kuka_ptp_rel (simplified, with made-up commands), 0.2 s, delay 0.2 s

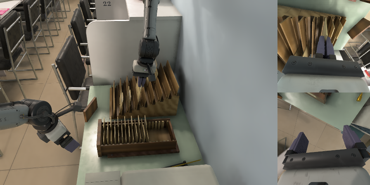R joints 56 17 -126 100 30 -38 30, 275 11 197, 2 39 -92, 100 -5 0, 94. L joints 21 73 -81 104 60 -42 1, 230 421 207, -10 -12 -99, -62 -77 16, 3. Torso joints 683. Base. Camera 800 -163 780, -56 56 -61, 70 71 1

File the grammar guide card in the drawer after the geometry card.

L: PTP_REL {A1 2.84, A2 -5.47, A3 1.33, A4 -2.86, A5 -2.02, A6 -5.21, A7 1.98}
L: GRIP(0.0)
